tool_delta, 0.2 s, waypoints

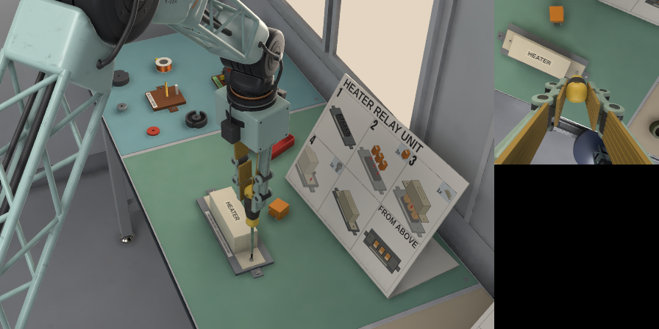R 7 997 1029, 0 100 0, 65 0 -76, 32. Base. Camera 1206, 0 67 75, 100 0 0

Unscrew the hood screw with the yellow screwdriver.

R500501500500500539469
